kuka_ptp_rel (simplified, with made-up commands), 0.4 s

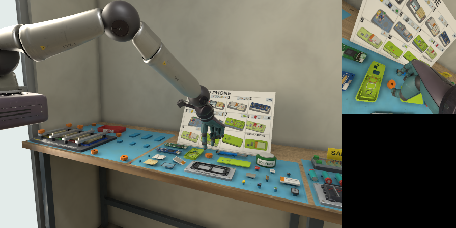R joints 64 76 33 60 -15 20 -35, 578 -452 857, 0 0 -100, 97 -24 0, 24, tips 15 20 125, 15 73 126, 6 44 74, -10 40 66, -21 39 60. Torso joints 765. Base. Camera -267 -685 1130, 89 43 -17, 44 -90 2

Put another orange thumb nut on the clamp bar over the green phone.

PTP_REL {A1 -0.25, A2 3.46, A3 0.12, A4 -1.95, A5 -0.29, A6 -1.25, A7 -1.32}
GRIP(23.1)
